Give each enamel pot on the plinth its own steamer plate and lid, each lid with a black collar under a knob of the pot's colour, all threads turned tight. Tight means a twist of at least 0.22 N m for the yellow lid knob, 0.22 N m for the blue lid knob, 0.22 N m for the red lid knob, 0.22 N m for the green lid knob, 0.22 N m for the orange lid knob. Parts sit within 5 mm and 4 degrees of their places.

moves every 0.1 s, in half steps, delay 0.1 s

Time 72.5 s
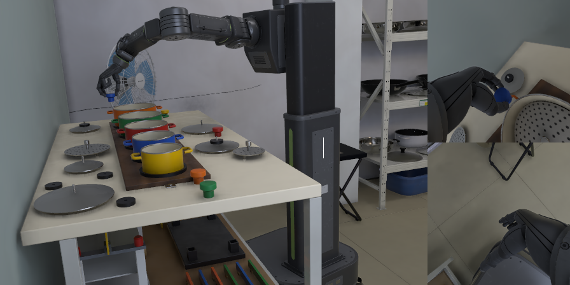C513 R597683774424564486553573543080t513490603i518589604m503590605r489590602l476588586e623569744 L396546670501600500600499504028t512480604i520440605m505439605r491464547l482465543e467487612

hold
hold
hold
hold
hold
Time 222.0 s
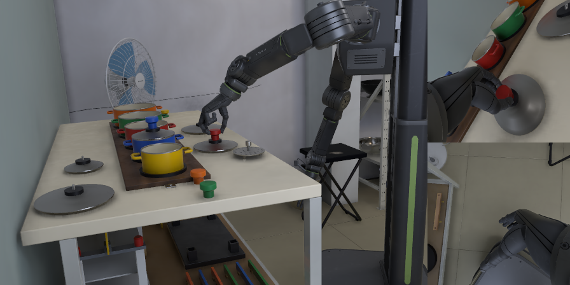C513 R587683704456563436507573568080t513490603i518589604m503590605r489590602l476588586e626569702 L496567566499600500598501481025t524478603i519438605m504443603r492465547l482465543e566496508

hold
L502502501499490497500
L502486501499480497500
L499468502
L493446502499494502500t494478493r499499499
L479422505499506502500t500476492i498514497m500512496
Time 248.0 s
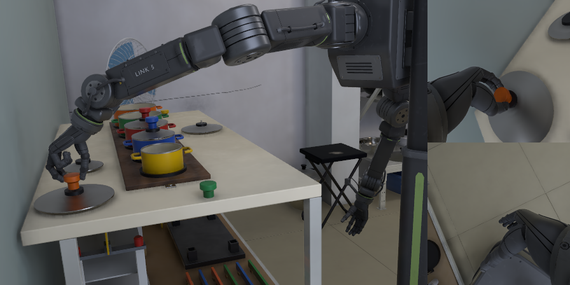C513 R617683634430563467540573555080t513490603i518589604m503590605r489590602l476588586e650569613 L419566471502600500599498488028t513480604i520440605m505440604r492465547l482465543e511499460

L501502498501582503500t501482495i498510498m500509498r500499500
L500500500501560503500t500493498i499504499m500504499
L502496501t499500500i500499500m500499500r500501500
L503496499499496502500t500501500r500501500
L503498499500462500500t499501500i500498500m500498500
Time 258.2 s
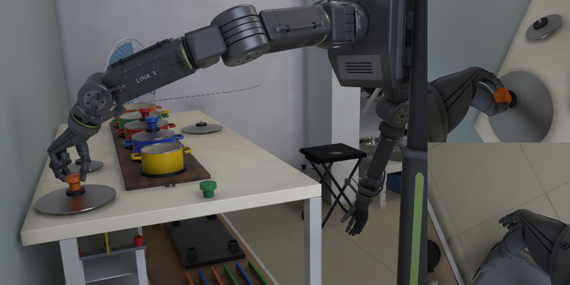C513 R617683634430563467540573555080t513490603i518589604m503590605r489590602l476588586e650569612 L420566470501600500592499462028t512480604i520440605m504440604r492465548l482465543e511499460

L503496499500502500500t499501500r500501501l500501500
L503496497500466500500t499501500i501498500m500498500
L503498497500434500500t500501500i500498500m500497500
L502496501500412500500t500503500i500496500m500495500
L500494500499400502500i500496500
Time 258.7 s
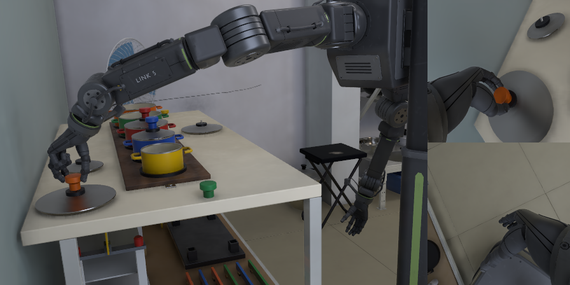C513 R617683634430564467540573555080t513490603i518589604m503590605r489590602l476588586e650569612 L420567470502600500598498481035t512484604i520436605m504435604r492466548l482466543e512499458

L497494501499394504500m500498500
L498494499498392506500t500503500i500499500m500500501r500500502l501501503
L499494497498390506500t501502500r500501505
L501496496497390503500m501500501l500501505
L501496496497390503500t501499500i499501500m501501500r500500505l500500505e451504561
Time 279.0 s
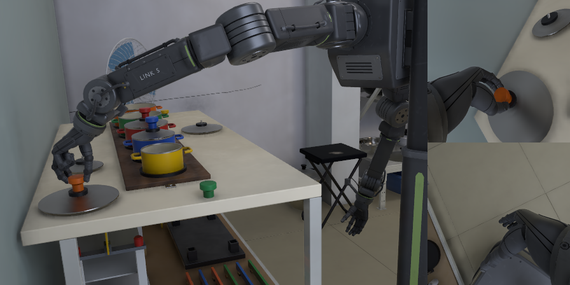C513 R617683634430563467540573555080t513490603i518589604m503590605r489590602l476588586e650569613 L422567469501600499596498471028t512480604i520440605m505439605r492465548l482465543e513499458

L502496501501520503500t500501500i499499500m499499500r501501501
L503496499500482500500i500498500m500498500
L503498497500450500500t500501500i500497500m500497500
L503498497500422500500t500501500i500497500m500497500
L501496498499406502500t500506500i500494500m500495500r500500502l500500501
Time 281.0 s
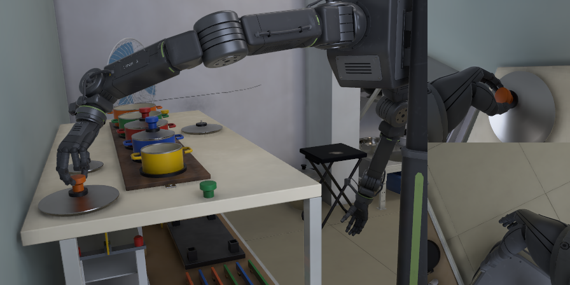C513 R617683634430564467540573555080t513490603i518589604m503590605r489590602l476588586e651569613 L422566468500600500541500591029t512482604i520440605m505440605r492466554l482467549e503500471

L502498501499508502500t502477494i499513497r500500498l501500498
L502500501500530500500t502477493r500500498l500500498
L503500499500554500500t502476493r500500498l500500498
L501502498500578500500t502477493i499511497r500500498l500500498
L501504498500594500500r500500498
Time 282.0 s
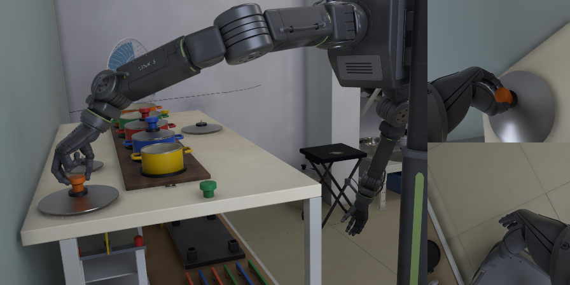C513 R617683634430563467540573555080t513490603i518589604m503590605r489590602l476588586e650568613 L422567469501600500598499521028t513481604i519440605m504441605r492466548l482466543e514499457

L499506502499600502500m500513496
L500504500501590503500
L500502500501576503500t500484496i499509498m500509497
L502498501501552503500t500496500i500502500m501502500
L502496501501524503500t500501500i500499500m501499500
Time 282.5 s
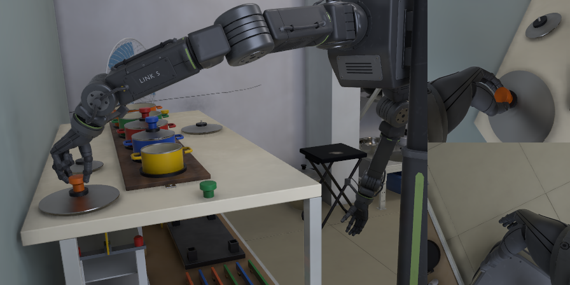C513 R617683634430563467540573555080t513490603i518589604m503590605r489590602l476588586e650569613 L422567469501600499593499463028t513481604i519440605m504441605r491465547l482465543e512499459

L504496499500486500500t500501500i500498500m500498500
L504498499500454500500t500501500i500498500m500498500
L504498499500424500500t500502500i500497500m500497500
L502494501499406502500t500505500i500495500m500495500r500500501l500500501
L499494502501396503500i500494500m500494500r501502503l501502502
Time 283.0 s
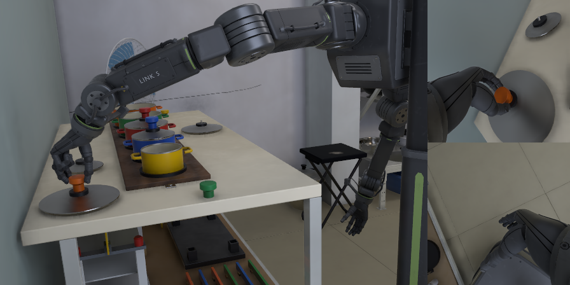C513 R617683634430564467540573555080t513490603i518589604m503590605r489590602l476588586e650569613 L422567468501600499596499473034t513484604i520437605m505438605r491465547l482465543e514499457

L498492499501392504500i500498500m500497500r500501505l500502504
L496494499498390506500l500501503
L499494497498390506500r500500502l500500502
L501496498499390504500r500500502l501500501
L503496497497394501500t500495500i500504500m500504500r500500504l501500503e452512557
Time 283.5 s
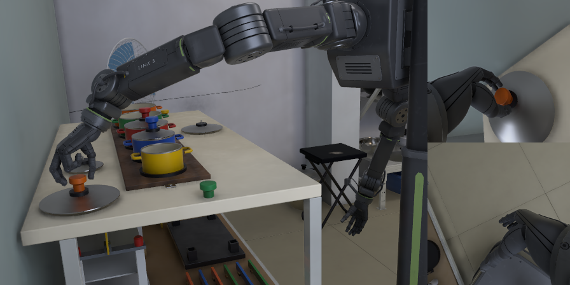C513 R617683634430564467540573555080t513490603i518589604m503590605r489590602l476588586e650569613 L422566469501600500589499546042t513488604i520433605m505433605r491466552l482467547e512499459

L504496499497404501500i500505500m500505500r500500503
L504496501497422501500i500505500m500505500
L504496501498450499500t500501500i500505500m500505500l500500501
Li500504500m500505500
Lt500496500i500501500m500501500
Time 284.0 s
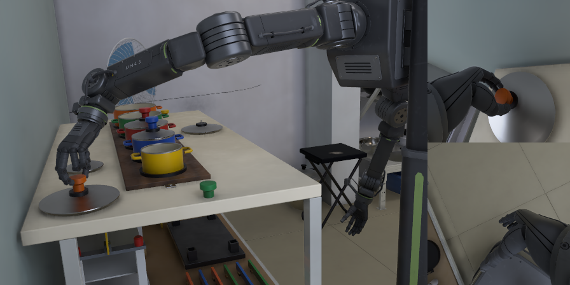C513 R617683634430564467540573555080t513490603i518589604m503590605r489590602l476588586e650569612 L422566469499600500545500589033t513485604i520439605m505439605r492466555l482467550e504501470

Lt501486497i499504499m500504498r500500498l500500499
Lt502476494i499509498m500508497l500500498
Lt502476493i499511497m500511496r500500497l501500498
Lt502476493i499513496m500513495l501500498
L503498499500516500500i499514496m499514495r500500498l501500498
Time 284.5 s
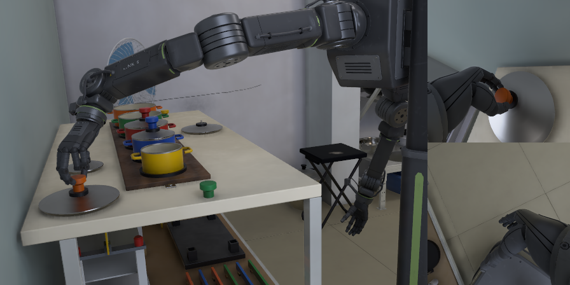C513 R617683634430564467540573555080t513490603i518589604m503590605r489590602l476588586e650569612 L422566469500600500541500591028t513481604i520441605m505441605r492466553l482467548e503501471

L503500499502538501500r500500498
L503502499502566501500i498512497m499512496r500500498l500500498
L503504499502586501500
L503506499500600500500t501475492r500500498l500500498
L502508501500606500500
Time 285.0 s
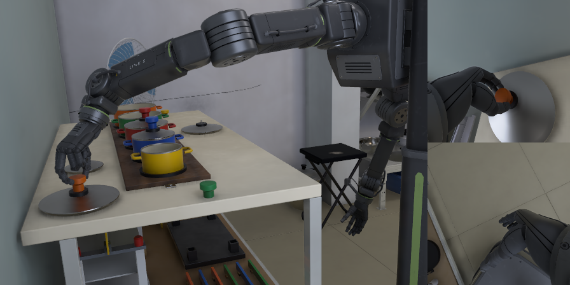C513 R617683634430563467540573555080t513490603i518589604m503590605r489590602l476588586e650568612 L422566468500600500567500574028t514482604i520442605m504442605r492466550l482467546e507500464

L502508501500608500500
L504510501500608500500t499476493i499513497r500499498l500499499
L504510501500606500500
L504510501500604500500
L503508499499596502500
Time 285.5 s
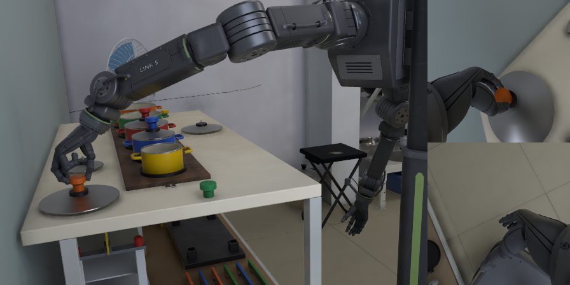C513 R617683634430563467540573555080t513490603i518589604m503590605r489590602l476588586e650569612 L422567469501600500600499507028t513481604i520441605m504441605r492466548l482466544e514498457

L501506498501586503500t501478494r500499500
L503502499501566503500t500489498i499506499m500506499
L502498501501542503500t500499500i500499500m500500501r500501500
L503498499500508500500t500501500m500499500r500501500
L503500497500472500500t499501500i500498500m500498500
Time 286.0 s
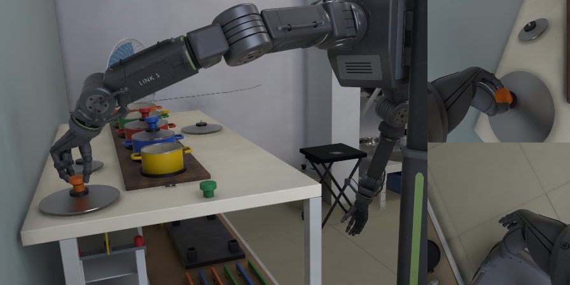C513 R617683634430563467540573555080t513490603i518589604m503590605r489590602l476588586e650569612 L422566469500600500589500454029t513482604i520441605m504441605r492465548l482466544e512499459

L505500498501440498500t499501500i500498500m500497500
L504498499500418500500t499503500i500497500m500497500
L502494501499406502500t500505500i500494500m500494500r500500502l500500502
L499494502501398504500t500504500m501495500r500499504l500501503
L498494499501394504500i500497500m501498500r500500504
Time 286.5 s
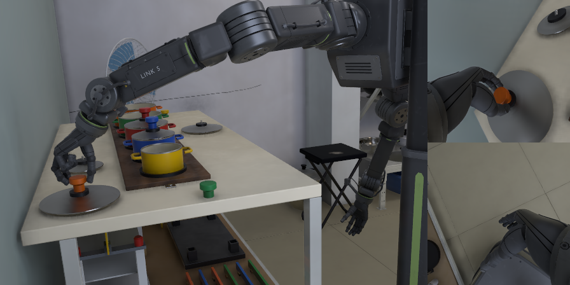C513 R617683634430564467540573555080t513490603i518589604m503590605r489590602l476588586e650569612 L423567468502600500600498491037t512486604i520436605m504436605r492466548l482466544e514497456

L496494499499390504500m501500500l501502503
L499494497499390504500i500501500r499500502
L501496498497390503500l500501502
L503496499497396501500t500495500i500505500m500505500r500500503l500499502
L504498499497408501500i500505500l500499502e454516560
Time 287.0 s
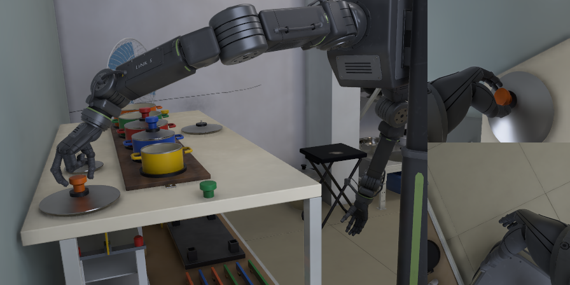C513 R617683634430564467540573555080t513490603i518589604m503590605r489590602l476588586e650569612 L422567468500600501573499569042t512488604i520434605m505434605r491466553l482468548e508500464

L506498502498430499500t500495500i500505500m500505500
L504496501498458499500t500496500i500505500m500505500
L504496499t500496500i500505500m500505500
L504496499500494500500t501500500i500501500m500501500
Lt501490498i499503499m500504498r500500499l500500499
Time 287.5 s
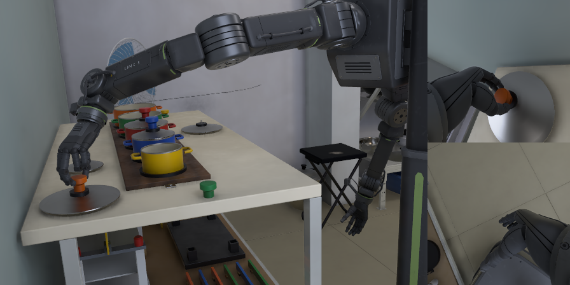C513 R617683634430564467540573555080t513490603i518589604m503590605r489590602l476588586e649569612 L422567468500600500542500591031t512484605i520440605m505440606r492466555l482467550e503502470

Lt502480495i499508498m500508497r500500497l500500498
L502498501500504500500t503474492i499511497m500511496
L503500499500522500500i499512497l501500498
L503500499500546500500t502475492i498514496m499513495r500500498l501499498
L503502499500572500500r500500498
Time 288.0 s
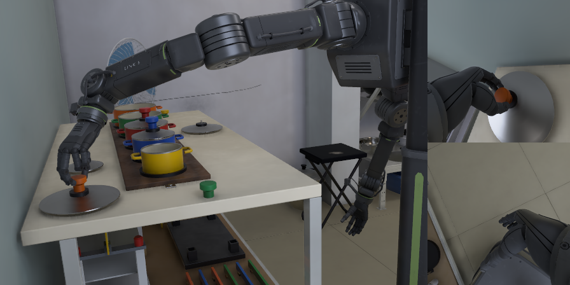C513 R617683634430564467540573555080t513490603i518589604m503590605r489590602l476588586e649569612 L422567469500600500545500590028t513481604i520440605m506440605r492466553l482467548e504501470

L501504498500586500500r500500498l500500498
L500504500500578500500t500475492m500512496r500500498l500500498
L502504501500562500500
L502504501500546500500t498475492r499500498l500500498
L502504501502540501500
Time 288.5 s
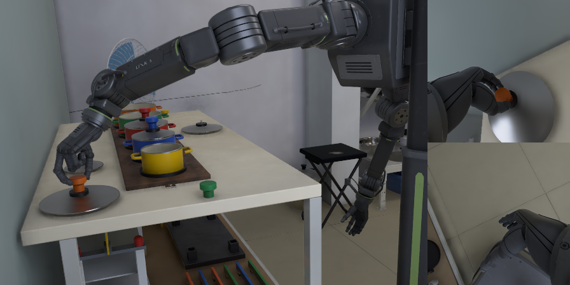C513 R617683634430563467540573555080t513490603i518589604m503590605r489590602l476588586e649569612 L422567468500600500582500557027t516481604i519441605m504441605r492466550l482466545e510499461

L500504500502538501500
L502506501500536500500t496475492r500499499l500499499
L502506501500536500500
L502506501500536500500
L500500500500492500500
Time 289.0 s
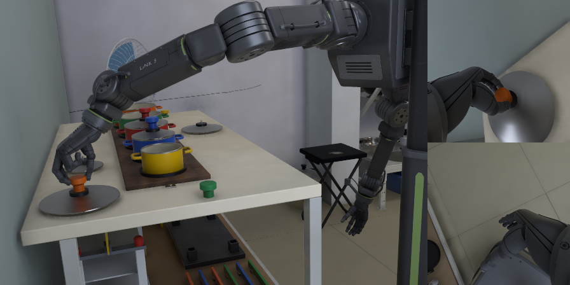C513 R617683634430563467540573555080t513490603i518589604m503590605r489590602l476588586e649569612 L422567468500600500595500531027t516481604i519441605m504441605r492465548l482466543e513498457

Lt495475492r500499499
L500500500
hold
hold
L503500499500502500500t498486496i500507498m501507498
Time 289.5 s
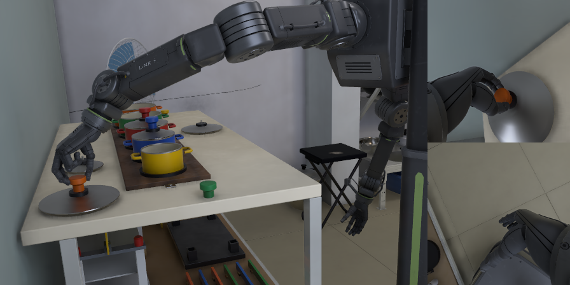C513 R617683634430563467540573555080t513490603i518589604m503590605r489590602l476588586e649569612 L422567469500600500593500536028t513481604i519441605m504441605r492465547l482466543e513498458

L503500499500500500500t500499500i500501500m500501500
L503500499500480500500t500501500i500499500m500499500
L503500499500452500500t500501500i499498500m499498500
L503500497500420500500t500501500i500498500m500498500
L501498496500400500500t500502500i500497500m500498500
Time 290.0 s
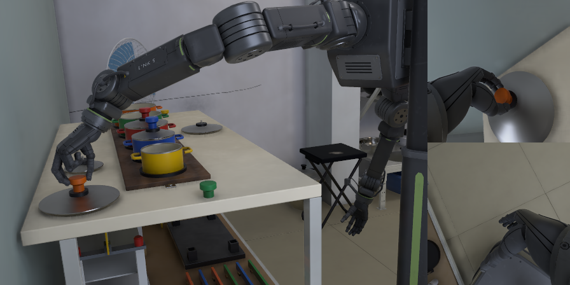C513 R617683634430564467540573555080t513490603i518589604m503590605r489590602l476588586e649569612 L422567468500600500589500545032t513484604i520439605m504439605r492465547l482466543e512498459

L503496499499398502500t501508500i500492500m500493500r500501502l500501502
L504496501497410501500t500507500i500494500m501494500r500501505l500501504
L505496504497440501500t500504500m501495500r500501504
L506496502498468499500i500499500
Lr500500502l500500501
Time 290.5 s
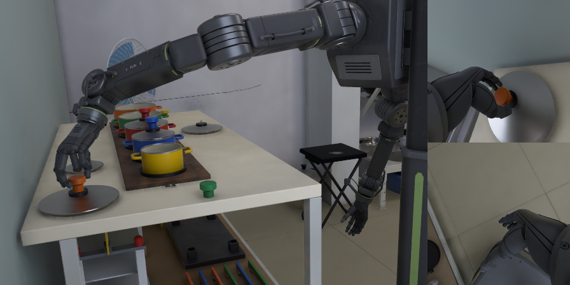C513 R617683634430564467540573555080t513490603i518589604m503590605r489590602l476588586e649569612 L422567468500600500543500590046t513491604i520432605m505432605r492466551l482467547e504502470

Ll500500501
L502498501l500500501
Lr500500502l500500501
Ll501500501
L502496501t500494500i500506500m500506500r500500502l501501502
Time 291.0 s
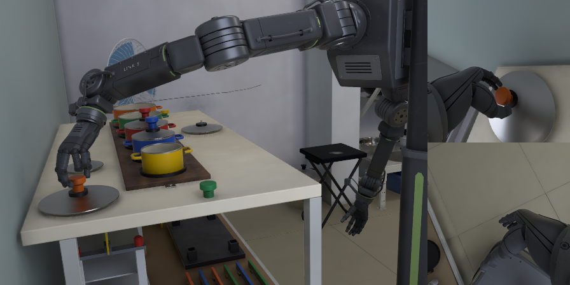C513 R617683634430564467540573555080t513490603i518589604m503590605r489590602l476588586e649569612 L422567468500600500541500591046t513490604i520432605m505432605r492466553l481467548e503503471

L503492499499498502500t500488500i500511500m500511500
L503490499499496502500t500488500i500512500m500512500
Lt500495500i500502500m500505500
Lt501494498i500502499m500501498
L502496501t502483495i499506498m500505497r500500498l500499498
